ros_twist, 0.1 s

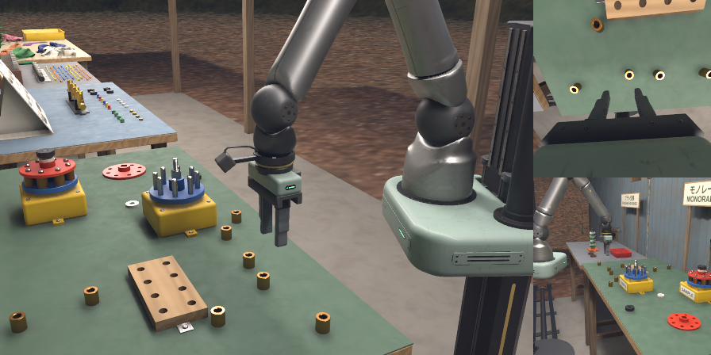R 400 207 120, 0 0 -100, 44 -90 0, 44. Base. Camera 434 1013 527, -3 -94 -35, -100 3 0

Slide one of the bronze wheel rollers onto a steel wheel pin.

twist: {linear: {x: -0.125, y: 0.201, z: -0.063}, angular: {x: -0.02, y: 0.02, z: 0.31}}
gripper: {position: 0.044}
cmd_vel: {linear: {x: 0.000, y: 0.000}, angular: {z: 0.00}}
